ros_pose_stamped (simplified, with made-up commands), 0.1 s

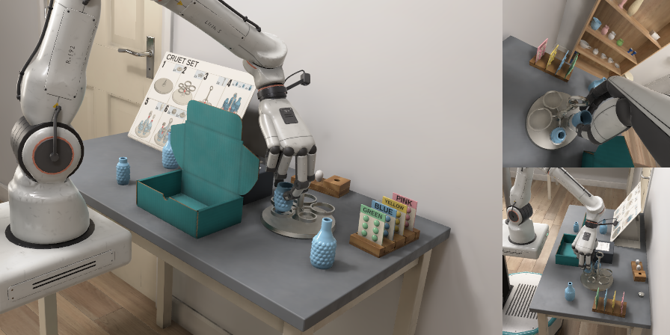R 497 -248 904, 5 13 -99, -28 -95 -14, 32, tips 21 40 177, 34 93 178, 9 94 178, -15 61 80, -32 59 72. Base. Camera -476 -986 1388, 71 62 -35, 68 -73 8
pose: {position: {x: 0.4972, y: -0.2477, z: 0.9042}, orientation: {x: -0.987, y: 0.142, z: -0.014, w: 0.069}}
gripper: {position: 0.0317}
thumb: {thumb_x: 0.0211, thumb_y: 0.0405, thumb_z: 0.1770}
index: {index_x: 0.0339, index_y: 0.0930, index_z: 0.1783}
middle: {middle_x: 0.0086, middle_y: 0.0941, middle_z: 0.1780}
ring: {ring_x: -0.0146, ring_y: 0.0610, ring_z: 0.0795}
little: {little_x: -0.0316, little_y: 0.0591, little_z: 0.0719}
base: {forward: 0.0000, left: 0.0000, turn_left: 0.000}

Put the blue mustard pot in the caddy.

pose: {position: {x: 0.4979, y: -0.2455, z: 0.8825}, orientation: {x: -0.987, y: 0.142, z: -0.014, w: 0.070}}
gripper: {position: 0.0165}
thumb: {thumb_x: 0.0215, thumb_y: 0.0492, thumb_z: 0.1753}
index: {index_x: 0.0333, index_y: 0.0888, index_z: 0.1772}
middle: {middle_x: 0.0086, middle_y: 0.0891, middle_z: 0.1761}
ring: {ring_x: -0.0149, ring_y: 0.0613, ring_z: 0.0794}
little: {little_x: -0.0308, little_y: 0.0590, little_z: 0.0723}
base: {forward: 0.0001, left: 0.0000, turn_left: 0.000}
